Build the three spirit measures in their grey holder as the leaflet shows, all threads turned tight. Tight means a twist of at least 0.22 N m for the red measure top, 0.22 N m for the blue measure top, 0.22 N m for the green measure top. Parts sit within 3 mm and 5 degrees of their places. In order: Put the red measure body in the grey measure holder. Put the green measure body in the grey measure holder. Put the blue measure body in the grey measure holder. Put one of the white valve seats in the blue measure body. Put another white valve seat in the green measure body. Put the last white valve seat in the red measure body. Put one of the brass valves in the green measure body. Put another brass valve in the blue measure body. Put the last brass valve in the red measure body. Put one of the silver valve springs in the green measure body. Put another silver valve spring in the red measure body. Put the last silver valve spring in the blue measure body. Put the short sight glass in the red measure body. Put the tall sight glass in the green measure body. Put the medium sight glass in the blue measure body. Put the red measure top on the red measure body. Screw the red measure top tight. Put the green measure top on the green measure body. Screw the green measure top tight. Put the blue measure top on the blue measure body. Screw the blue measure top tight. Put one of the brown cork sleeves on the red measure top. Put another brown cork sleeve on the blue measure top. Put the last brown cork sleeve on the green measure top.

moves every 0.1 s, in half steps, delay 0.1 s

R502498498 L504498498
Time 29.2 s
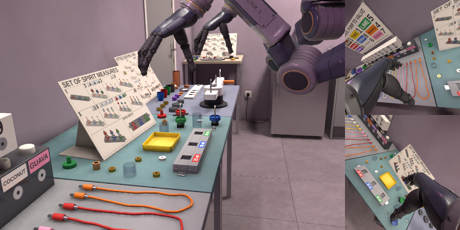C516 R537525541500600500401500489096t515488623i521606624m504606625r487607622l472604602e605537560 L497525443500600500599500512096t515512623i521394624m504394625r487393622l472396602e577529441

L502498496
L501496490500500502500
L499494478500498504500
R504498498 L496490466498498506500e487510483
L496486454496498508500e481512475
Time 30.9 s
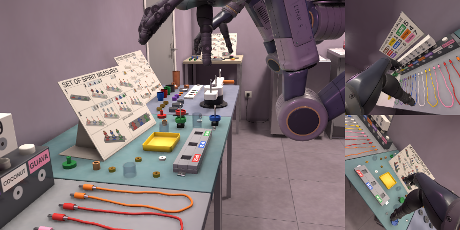C516 R537525541500600500401500489096t515488623i521606624m504606625r487607622l472604602e605537560 L502509391465589472592538505096t515512623i521394624m504394625r487393622l472396602e564546404

L524492455474514509500e507518412
L516498461476514505500e509514411
L506504466478514501500e513508409
L502512468482514497500e519504409
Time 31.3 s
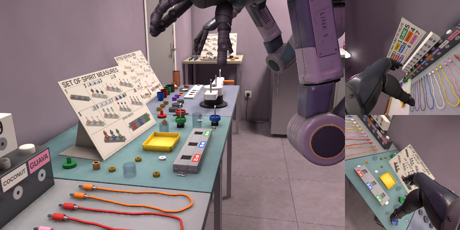C516 R538525541500600500401500489096t515488623i521606624m504606625r487607622l472604602e605537560 L507507380455579458589543485096t515512623i521394624m504394625r487393622l472396602e566551379

L502522468484516495500e530504412
L504532468488516493500e538506414
L508540470489514489500e542504418
L512548469491514484500e548502421
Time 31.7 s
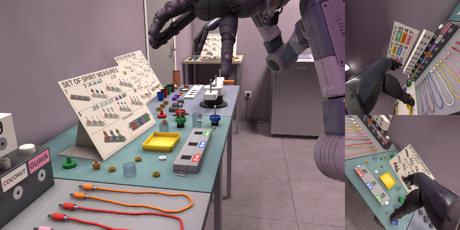C516 R537525541500600500401500489096t515488623i521606624m504606625r487607622l472604602e605537560 L507512374453576454588538471096t515512623i521394624m504394625r487393622l472396602e571552364

L516554469495514482500e554502427
L525560471499514480500e561502433
L531564472503512480500e565502441
L535566474505512478500e567502446
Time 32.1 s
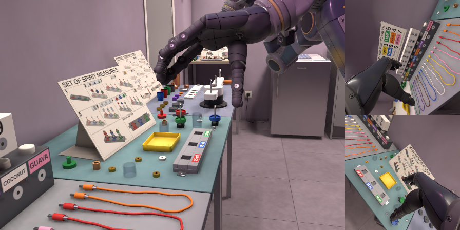C516 R537525541500600500401500489096t515488623i521606624m504606625r487607622l472604602e605537560 L510524368459579455589524460096t515512623i521394624m504394625r487393622l472396602e583552348

L541568476507510478500e568500454
L545566480511508477500e568500460
L547564486515506477500e566500469
L549560487515506479500e567500475
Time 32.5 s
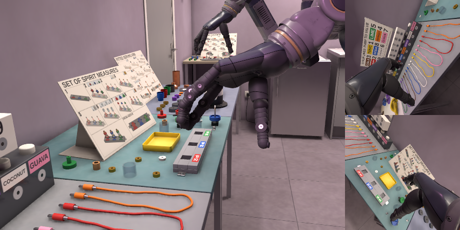C516 R538525541500600500401500489096t515488623i521606624m504606625r487607622l472604602e605537560 L520542362471589464588510454096t515512623i521394624m504394625r487393622l472396602e603553336

L552556491517506479500e565500479
L550550495519504481500e561498485
L548544500519502483500e558498489
L546538502519500485500e552500493
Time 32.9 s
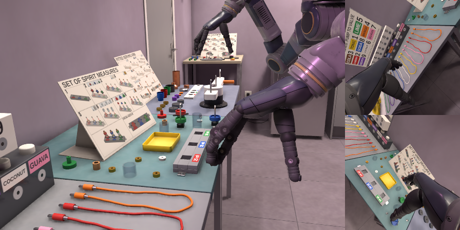C516 R538525541500600500401500489096t515488623i521606624m504606625r487607622l472604602e605537560 L532554362484596476587503452096t515512623i521394624m504394625r487393622l472396602e617553332

L544532504517500485500e548500496
L540528506517500487500e542498500
L536524506515500489500e538500500
L530518504514500491500e532500500
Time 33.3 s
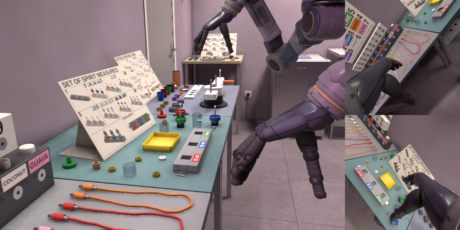C516 R538525541500600500401500489096t515488623i521606624m504606625r487607622l472604602e605537560 L541561363494599490588500452096t515512623i521394624m504394625r487393622l472396602e627553332

L526512505512500493500e526498501
L520510505510498493500e520498501
L516508505508498496500e514500501
L510504501506500498500e510500501
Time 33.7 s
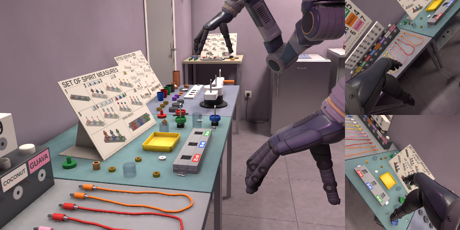C516 R538525541500600500401500489096t515488623i521606624m504606625r487607622l472604602e605537560 L546564365499600497588500452096t515512623i521394624m504394625r487393622l472396602e631553332

hold
hold
L502500500
hold
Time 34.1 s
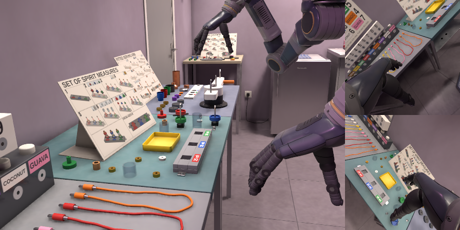C516 R537525541500600500401500489096t515488623i521606624m504606625r487607622l472604602e605537560 L547565365500600500588500452096t515512623i521394624m504394625r487393622l472396602e632553333

hold
hold
hold
L504498500
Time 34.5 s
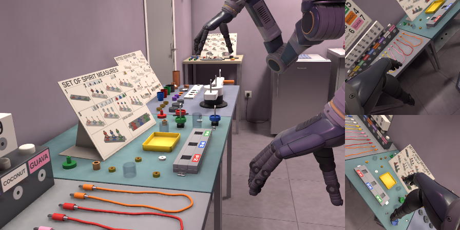C516 R538525541500600500401500489096t515488623i521606624m504606625r487607622l472604602e605537560 L547565365500600500588500452096t515512623i521394624m504394625r487393622l472396602e632553333

hold
hold
hold
hold
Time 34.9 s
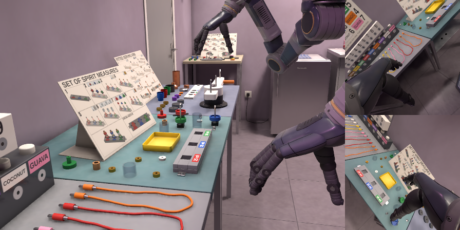C516 R538525541500600500401500489096t515488623i521606624m504606625r487607622l472604602e605537560 L547565365500600500588500452096t515512623i521394624m504394625r487393622l472396602e633553333

R504502500
R506508502498502498500
R510516505496504496500
R514524507496504494500
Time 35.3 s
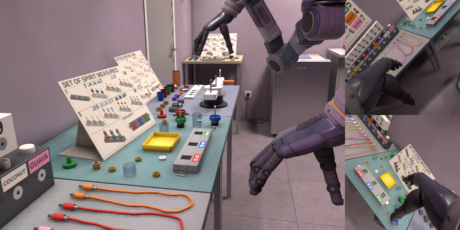C516 R538527541501600499401501490096t515488623i521606624m504606625r487607622l472604602e606538559 L547565365500600500588500452096t515512623i521394624m504394625r487393622l472396602e633553333

R516530509494504492500e526512495
R519534511492506492500e534514494
R525542511492508490500e533522488
R528548509490508491500e537524484
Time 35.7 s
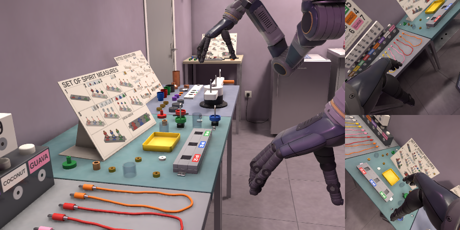C516 R542534543507600493400507493096t515488623i521606624m504606625r487607622l472604602e612542557 L547565365500600500588500452096t515512623i521394624m504394625r487393622l472396602e633553333

R530552506487508489500e541526482
R532556504485510489500e543528476
R536560500483510489500e547530472
R540564496481510489500e546532466
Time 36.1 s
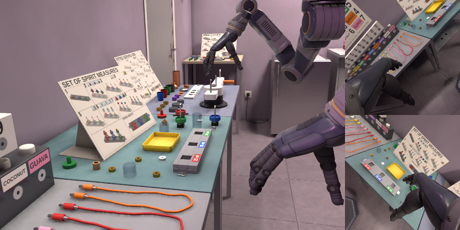C516 R548545544514598484401514499096t515488623i521606624m504606625r487607622l472604602e620547553 L547565365500600500588500452096t515512623i521394624m504394625r487393622l472396602e632553333

R540566490479512489500e546536460
R539566482477512489500e546536454
R537566474476510491500e543536448
R534564468474510493500e539536440
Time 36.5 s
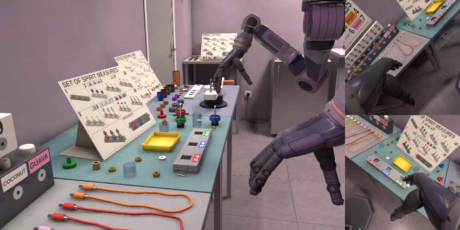C516 R557562540520591464403523504096t515488623i521606624m504606625r487607622l472604602e632557541 L547565365500600500588500452096t515512623i521394624m504394625r487393622l472396602e632553333

R530560460472512495500e535536434
R524554451470512500500e528536430
R515548445470510502500e520536427
R507540440470510504500e510536423
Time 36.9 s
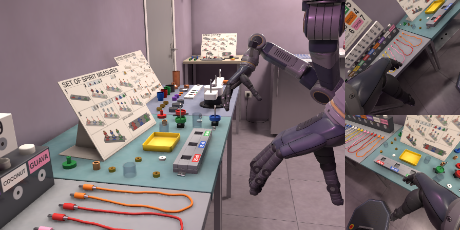C516 R563574529518580443404527507096t515488623i521606624m504606625r487607622l472604602e639565525 L547565365500600500588500452096t515512623i521394624m504394625r487393622l472396602e632553333

R495530436470510508500e502534420
R483518437471510514500e490530420
R471506439471508518500e480528423
R459494442471508520500e468526426
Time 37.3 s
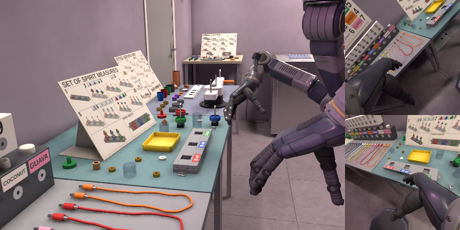C516 R561580516509567427403522508096t515488623i521606624m504606625r487607622l472604602e638571511 L547565365500600500588500452096t515512623i521394624m504394625r487393622l472396602e632553333

R449480447475508523500e456524430
R440466457479508527500e447522437
R434454465482508531500e437518447
R433446473486504533500e432512457
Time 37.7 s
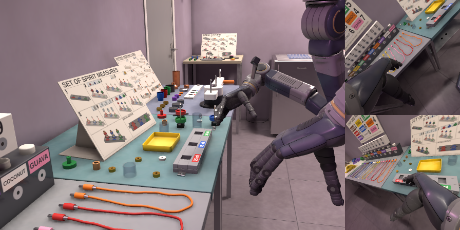C516 R548575504493552415401506512096t515488623i521606624m504606625r487607622l472604602e629576496 L547565365500600500588500452096t515512623i521394624m504394625r487393622l472396602e632553333

R433440481492502534500e428508470
R435438485498498534500e429504484
R439438489504494534500e434500497
R445444489508492534500e440498507
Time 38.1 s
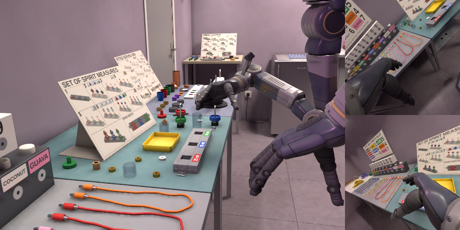C516 R531560499480542412403478512096t515488623i521606624m504606625r487607622l472604602e609578489 L547565365500600500588500452096t515512623i521394624m504394625r487393622l472396602e633553333

R454448492512492531500e447498517
R458452494516490529500e451496525 L504498500
R462456498519490527500e456492532
R466460502523490525500e460490538
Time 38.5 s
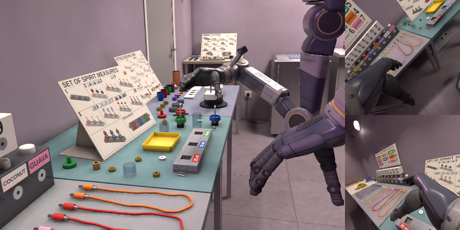C516 R521550497476545414409458503096t515488623i521606624m504606625r487607622l472604602e600577492 L547565365500600500588500452096t515512623i521394624m504394625r487393622l472396602e633553333

R470464506525492523500e464490544
R472468509527492521500e468488550
R477474513529492519500e475486553
R481482517531492516500e481484557
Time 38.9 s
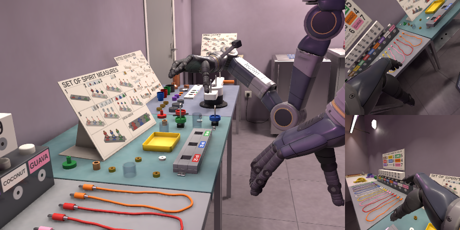C516 R512542499473559424420443484096t515488623i521606624m504606625r487607622l472604602e590574505 L547565365500600500588500452096t515512623i521394624m504394625r487393622l472396602e633553333

R485490519533492514500e487484559
R489496523533494510500e493482560
R491504526532494506500e501480560
R496510530532494504500e507478560
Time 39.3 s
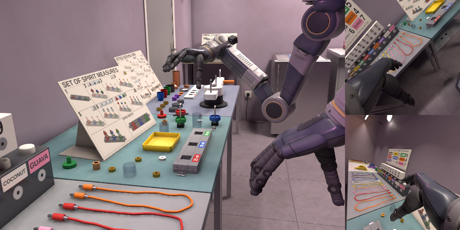C516 R509541504471574439426442465096t515488623i521606624m504606625r487607622l472604602e589570519 L547565365500600500588500452096t515512623i521394624m504394625r487393622l472396602e633553333

R500516534532496500500e511476560
R502522538530496498500e517476557
R506528540528496497500e521476553
R510532542528496495500e525476551
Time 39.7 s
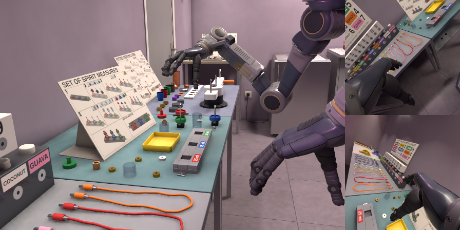C516 R508545511473585455428451450096t515488623i521606624m504606625r487607622l472604602e591566528 L547565365500600500588500452096t515512623i521394624m504394625r487393622l472396602e633553333

R514534543528496493500e527476549
R518536543526498491500e528476543
R522536543522498491500e532476538
R524536545520498491500e532476536
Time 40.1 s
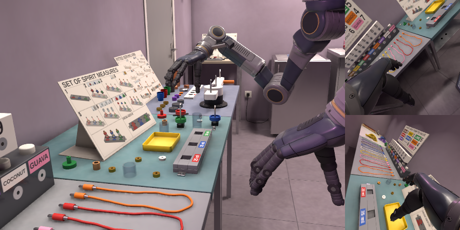C516 R511554521479594473427467440096t515488623i521606624m504606625r487607622l472604602e597561539 L547565365500600500588500452096t515512623i521394624m504394625r487393622l472396602e633553333

R526536543519498489500e530476533
R528534541517498489500e527476527
R528532539515498489500e527478525
R528530535513500489500e527480521
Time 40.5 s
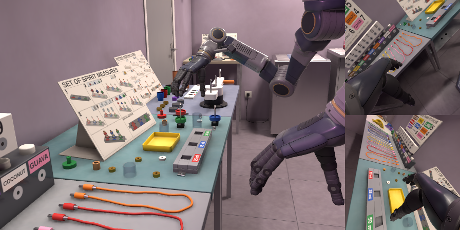C516 R517562532487598487426482435096t515488623i521606624m504606625r487607622l472604602e605556546 L547565365500600500588500452096t515512623i521394624m504394625r487393622l472396602e633553333

R528528531511500489500e525484517
R525524529510500492500e521484515
R523520525508500492500e519486513
R521516521506500494500e514488509
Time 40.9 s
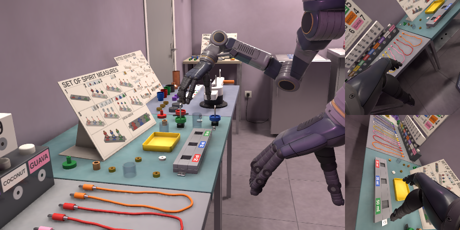C516 R523569539495600496425494434096t515488623i521606624m504606625r487607622l472604602e610552550 L547565365500600500588500452096t515512623i521394624m504394625r487393622l472396602e633553333

R517512515506500496500e512492507
R512508509504500496500e508494506
R508504506
R506502502
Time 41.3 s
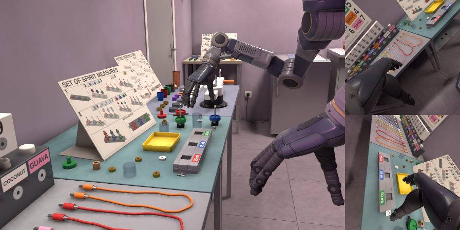C516 R526572543499600500425499434096t515488623i521606624m504606625r487607622l472604602e613550551 L547565365500600500588500452096t515512623i521394624m504394625r487393622l472396602e633553333

R504500500
hold
hold
hold
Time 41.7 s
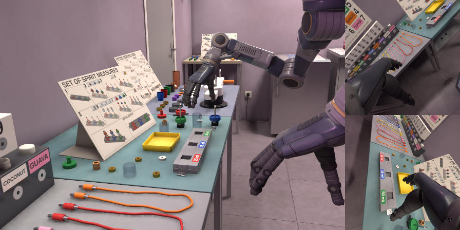C516 R527572543500600500425500434096t515488623i521606624m504606625r487607622l472604602e614550551 L547565365500600500588500452096t515512623i521394624m504394625r487393622l472396602e633553333

hold
hold
R504498500
hold
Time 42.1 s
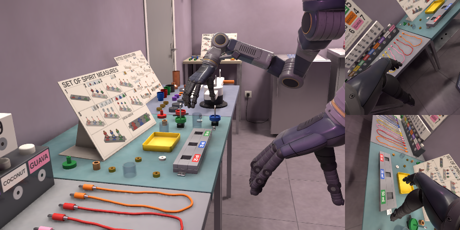C516 R527572543500600500425500434096t515488623i521606624m504606625r487607622l472604602e614550551 L547565365500600500588500452096t515512623i521394624m504394625r487393622l472396602e633553333

hold
R502498498
B502498498
B508492494
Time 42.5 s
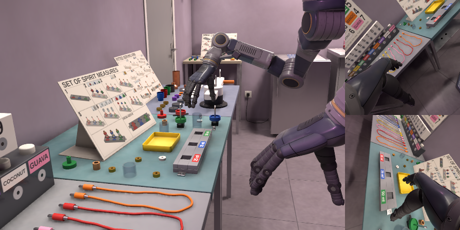C516 R527572543500600500425500434096t515488623i521606624m504606625r487607622l472604602e614550551 L547565365500600500588500452096t515512623i521394624m504394625r487393622l472396602e633553333

B515485489
B521479484
B527473480
B532467475
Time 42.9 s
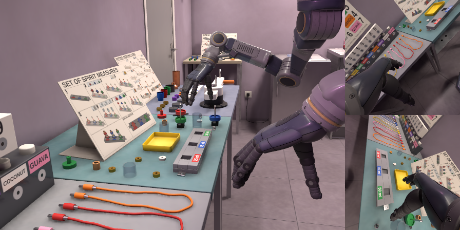C516 R524572551499600500423500436096t515488623i521606624m504606625r487607622l472604602e611550557 L539565372500600500586500450096t515512623i521394624m504394625r487393622l472396602e623553338

B536462472
B540458469
B543454466
B545452464
